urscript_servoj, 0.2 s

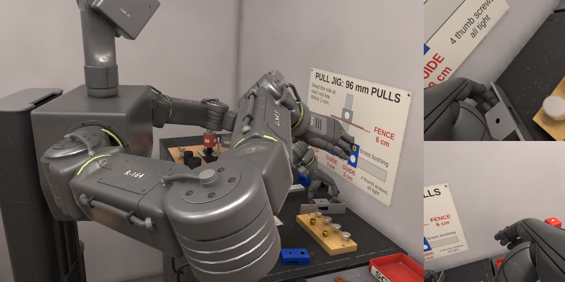R joints 102 50 -81 129 59 -63 120, 493 -37 325, 20 72 -66, 97 -25 3, 81, tips 13 -10 103, 18 89 104, 3 90 105, -11 90 102, -24 88 86. L joints 69 51 -81 91 47 -59 55, 612 260 31, -1 0 -100, -100 -8 1, 50, tips 13 -10 104, 20 -73 106, 5 -72 105, -8 -34 55, -18 -33 50. Torso joints 767. Base. Camera 274 -731 561, 0 95 -33, 100 0 2
servoj([1.7753, 0.8711, -1.4120, 2.2450, 1.0261, -1.0992, 2.0913]) # right
rq_move(0) # right
set_thumb([0.013, -0.010, 0.103]) # right
set_index([0.018, 0.089, 0.104]) # right
set_middle([0.003, 0.090, 0.105]) # right
set_ring([-0.011, 0.090, 0.102]) # right
set_little([-0.024, 0.088, 0.086]) # right
servoj([1.2045, 0.8824, -1.4197, 1.5881, 0.8142, -1.0210, 0.9686]) # left
rq_move(96) # left
set_thumb([0.013, -0.010, 0.104]) # left
set_index([0.020, -0.073, 0.106]) # left
set_middle([0.005, -0.072, 0.105]) # left
set_ring([-0.008, -0.034, 0.055]) # left
set_little([-0.018, -0.033, 0.050]) # left
set_torso([0.767])
set_base([0.000, 0.000, 0.0000])

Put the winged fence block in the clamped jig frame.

servoj([1.2012, 0.8826, -1.4203, 1.5860, 0.8119, -1.0170, 0.9690]) # left
rq_move(87) # left
set_thumb([0.013, -0.007, 0.104]) # left
set_middle([0.005, -0.073, 0.105]) # left
set_ring([-0.008, -0.034, 0.056]) # left
set_little([-0.017, -0.032, 0.050]) # left
set_base([0.000, 0.000, 0.0001])
